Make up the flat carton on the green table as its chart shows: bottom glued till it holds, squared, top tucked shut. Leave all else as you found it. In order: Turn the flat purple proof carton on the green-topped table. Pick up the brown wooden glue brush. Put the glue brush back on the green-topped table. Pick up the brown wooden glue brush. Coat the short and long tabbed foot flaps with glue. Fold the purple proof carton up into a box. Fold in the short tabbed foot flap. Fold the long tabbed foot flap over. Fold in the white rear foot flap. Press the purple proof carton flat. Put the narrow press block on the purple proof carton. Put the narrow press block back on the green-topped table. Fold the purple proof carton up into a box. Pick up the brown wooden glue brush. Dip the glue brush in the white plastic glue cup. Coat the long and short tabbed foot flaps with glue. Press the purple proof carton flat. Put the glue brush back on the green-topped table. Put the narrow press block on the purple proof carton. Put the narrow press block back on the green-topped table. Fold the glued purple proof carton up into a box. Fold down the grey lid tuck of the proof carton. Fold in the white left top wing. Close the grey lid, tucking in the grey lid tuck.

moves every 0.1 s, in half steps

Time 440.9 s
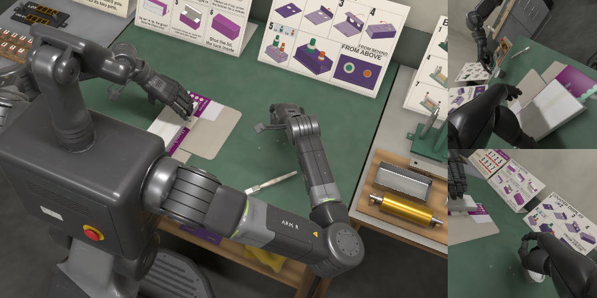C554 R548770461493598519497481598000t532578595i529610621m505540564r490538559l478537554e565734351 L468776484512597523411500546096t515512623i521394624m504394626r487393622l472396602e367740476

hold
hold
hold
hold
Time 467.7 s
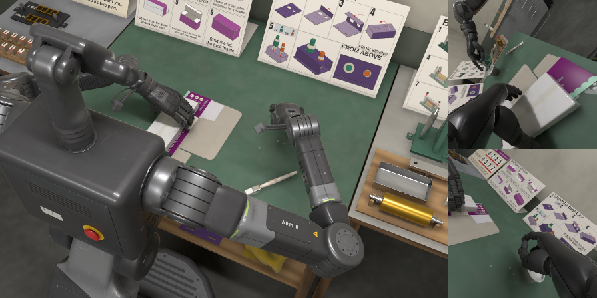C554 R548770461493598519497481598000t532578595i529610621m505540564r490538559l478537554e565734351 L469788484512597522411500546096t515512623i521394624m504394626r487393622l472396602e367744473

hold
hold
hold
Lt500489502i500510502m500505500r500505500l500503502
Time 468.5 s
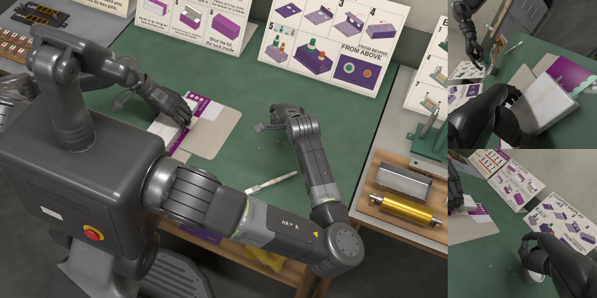C554 R548770461493598519497481598000t532578595i529610621m505540564r490538559l478537554e565734351 L469789484512597523411500546082t515502624i521405625m504405626r487406622l472406608e367745472

Lt501469500i499513501m500501500r500503500
Lt502455495i499522500m500506500r501505500
Lt502458495m500509500
Lt502458494i499525500m500511500r501507501l500502501
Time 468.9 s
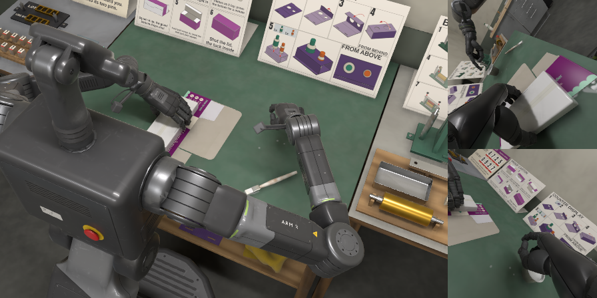C554 R548770461493598519497481598000t532578595i529610621m505540564r490538559l478537554e565734351 L468788484512597523411500546079t515498625i521405625m504404625r487404621l472406607e367745472

hold
hold
hold
L499498498
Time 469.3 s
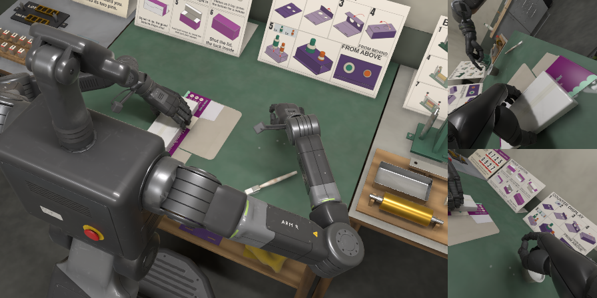C554 R548770461493598519497481598000t532578595i529610621m505540564r490538559l478537554e565734351 L468788484512597523411500546079t516498625i521405625m504404625r487404622l472408608e367745473

L501498497
hold
hold
hold
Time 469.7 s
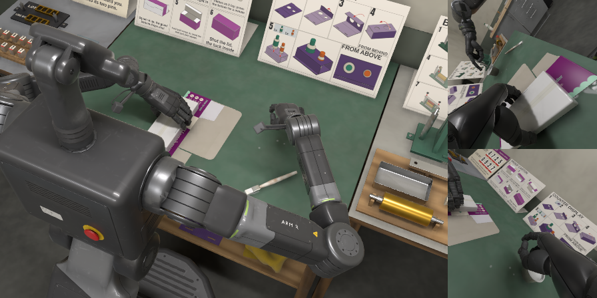C554 R548770461493598519497481598000t532578595i529610621m505540564r490538559l478537554e565734351 L469788484512597523411500546079t516498625i521405625m504404625r487404622l472408608e367745473

L499488498
L499476498
L498468501e499482512
L498462501t500458494i500526500r500506500
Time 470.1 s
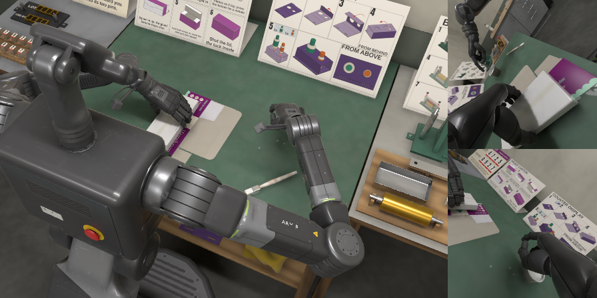C554 R548770461493598519497481598000t532578595i529610621m505540564r490538559l478537554e565734351 L469785484512597523411500546079t516498625i521405625m504404625r487405622l472408608e367743473

L497448499
L497432504500498500500
L496430520500488500500
L494442538500478500500
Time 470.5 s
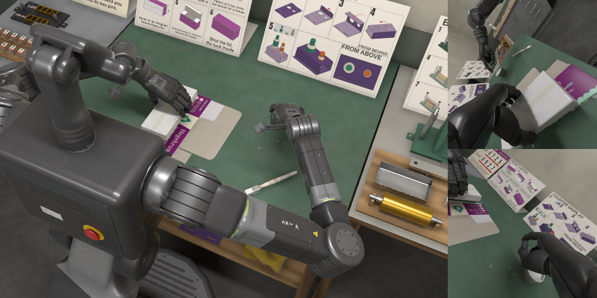C554 R548770461493598519497481598000t532578595i529610621m505540564r490538559l478537554e565734351 L468774486511597523409500542079t516498625i521405626m504404625r487405621l472408608e367739476

L491464555500468500500t499458494r501507501
L491484566500462500500
L489498571500460500500
L492498572502460499500
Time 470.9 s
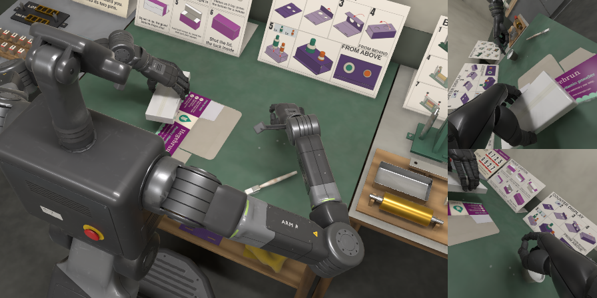C554 R548770461493598519497481598000t532578595i529610621m505540564r490538559l478537554e565734351 L467772499505597525402500519079t515498625i521405626m504404626r488404622l472408608e367737477

L491498570502460499500
L491498570502458499500
L489498571500458500500
L489498571500458500500
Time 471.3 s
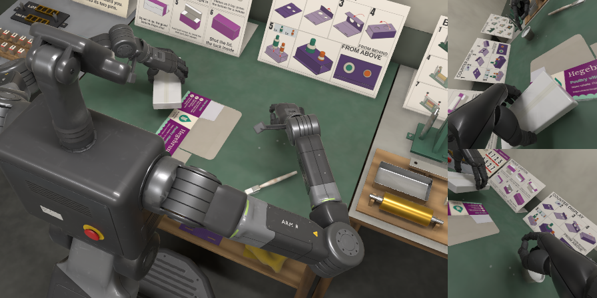C554 R548770461493598519497481598000t532578595i529610621m505540564r490538559l478537554e565734351 L465772513498597525400500491079t515498625i521405626m504404626r488404622l472408608e369737478

L491498570500460500500
L490498569502460499500
L491498570502460499500
L491498570502460499500
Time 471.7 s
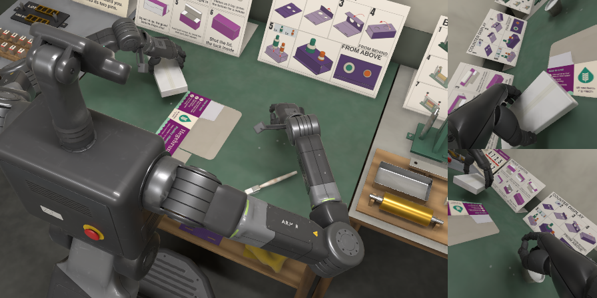C554 R548770461493598519497481598000t532578595i529610621m505540564r490538559l478537554e565734351 L463773527491597524406500465079t515498625i521405626m504404626r488404622l472408608e373738479

L491498570500460500500
L489496571500458500500
L489498571503458501500
L489498571503460501500
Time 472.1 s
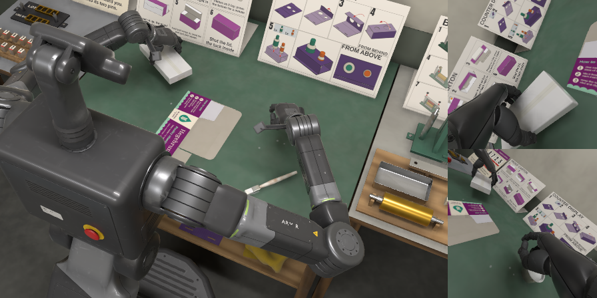C554 R548770461493598519497481598000t532578595i529610621m505540564r490538559l478537554e565734351 L461774541485597520419500441079t515498625i521405626m504404626r488404622l472408608e380737480

L491498570502460499500
L491496570502460499500
L491498570500460500500
L489498571500460500500
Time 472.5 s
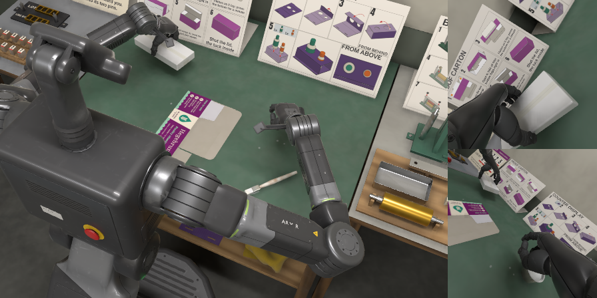C554 R548770461493598519497481598000t532578595i529610621m505540564r490538559l478537554e565734351 L460774555480597515438499422079t515498625i521405626m504404626r488404622l472408608e389736482

L491506566502464499500
L493516556503468501500
L496528537503478501500
L497536517
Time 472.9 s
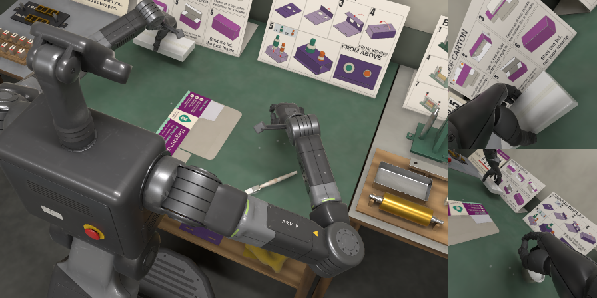C554 R548770461493598519497481598000t532578595i529610621m505540564r490538559l478537554e565734351 L459779564477597511454499411079t515498625i521405626m504404626r488404622l472408608e400732483

L497542504502496499500
L497542499t501459494r500506500
L499530498
L499518498
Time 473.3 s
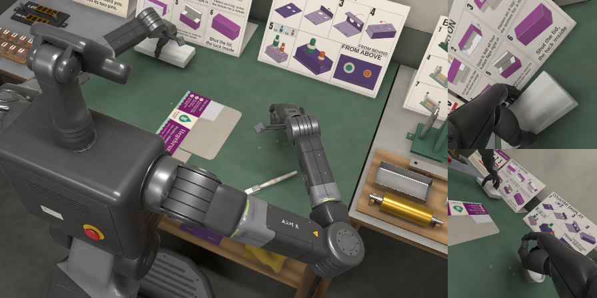C554 R548770461493598519497481598000t532578595i529610621m505540564r490538559l478537554e565734351 L459787565477597511455500411079t515498625i521405626m504404626r487404621l472408608e402735482

L497510499
L497508499r500507501
L499508498
L499506498
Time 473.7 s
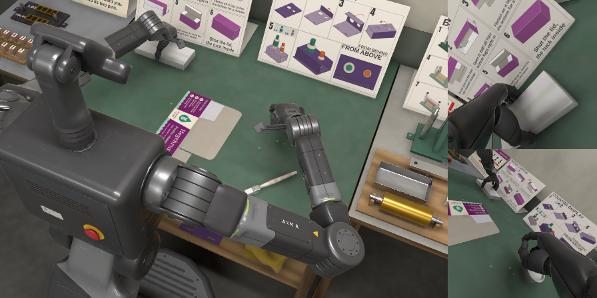C554 R548770461493598519497481598000t532578595i529610621m505540564r490538559l478537554e565734351 L459789565477597512455500411079t515498625i521405626m504404626r487404622l472408608e403735481

hold
L497500499
hold
hold
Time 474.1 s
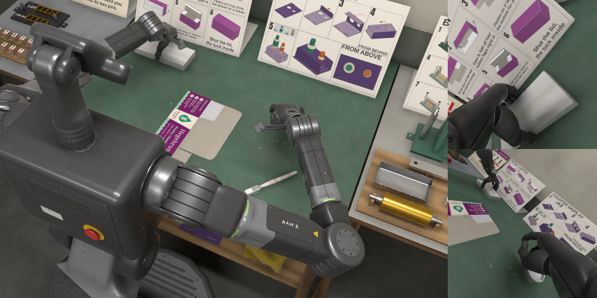C554 R548770461493598519497481598000t532578595i529610621m505540564r490538559l478537554e565734351 L459789565477597512455500411079t515498625i521405626m504404626r487404622l472408608e403736481

L497496499
hold
hold
hold
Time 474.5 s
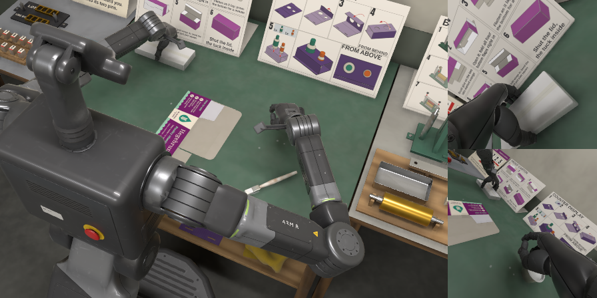C554 R548770461493598519497481598000t532578595i529610621m505540564r490538559l478537554e565734351 L459789565477597512454500411079t515498625i521405626m504404626r487404622l472408608e403736481

hold
hold
hold
hold
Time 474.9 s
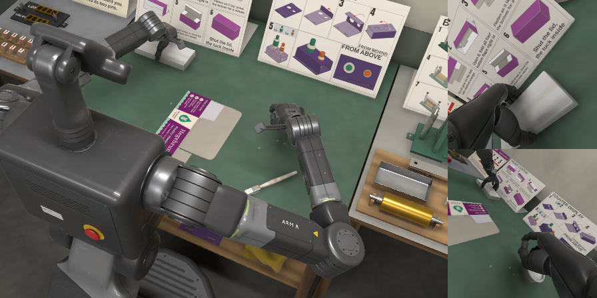C554 R548770461493598519497481598000t532578595i529610621m505540564r490538559l478537554e565734351 L459789565477597512454500411079t515498625i521405626m504404626r487404622l472408608e403736481

Lt500461496i500524500r500506500
Lt500481500i500512501m500505500r500503500
Lt500501500i500499500m500499500r500499500
Ll500499500
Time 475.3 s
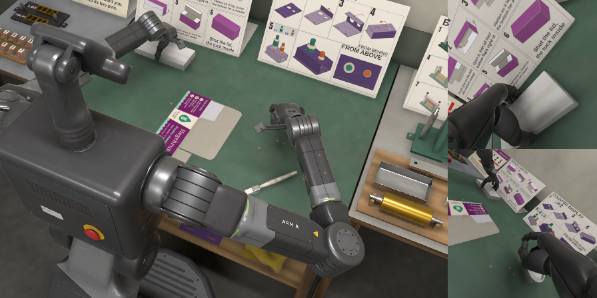C554 R548770461493598519497481598000t532578595i529610621m505540564r490538559l478537554e565734351 L459789565477597512455500411082t515501624i521404625m504403626r487403621l472408608e403736481

Lt500501500i500498500m500498500r500498500l500498499
Lt500501500i500498500m500498500r500498500l500497499
Lt500502500i500497500m500497500r500496500l500497499
Lt500509499i500495500m500492500r500494500l500490495
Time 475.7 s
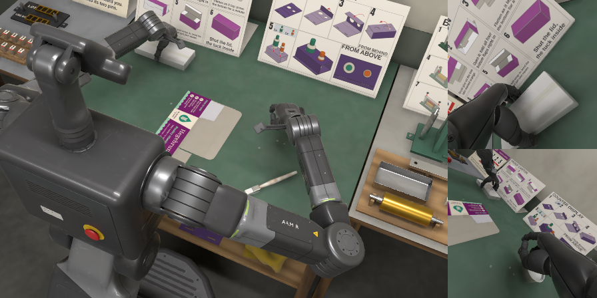C554 R548770461493598519497481598000t532578595i529610621m505540564r490538559l478537554e565734351 L458789565477597512455500411088t515503624i522400625m504400626r487400622l472405607e403735481

Lt500510499i500494499r500494500
L499500498r500495500l500493496
Ll499494497
hold
